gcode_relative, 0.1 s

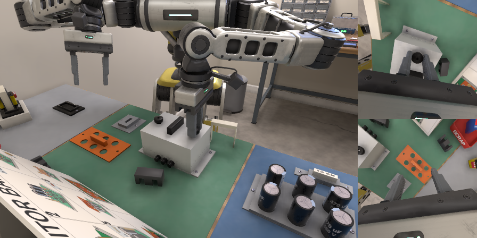R 398 -181 192, 37 4 -93, 56 -81 19, 60. L 436 105 103, 0 0 -100, 97 -25 0, 24. Base. Camera 863 171 408, -82 -20 -54, -22 97 -2

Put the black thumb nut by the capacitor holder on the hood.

T2 G91 G1 X-1.1 Y0.8 Z0.0 A0.0 B0.0 C-12.0 S0.0
